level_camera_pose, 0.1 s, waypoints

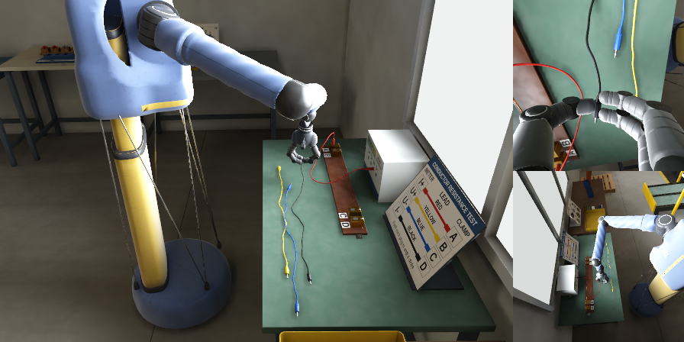R 182 975 1681, -3 99 16, -97 -7 25, 4, tips 0 -16 159, 15 10 160, -15 12 161. Base. Camera 1066, -1 52 86, 100 3 0
R546744670497599516403493525004t500500500i500500500m500500500 B500500500

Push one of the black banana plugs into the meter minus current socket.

R559740660502598519417491555000t500509495i500494496m500492495
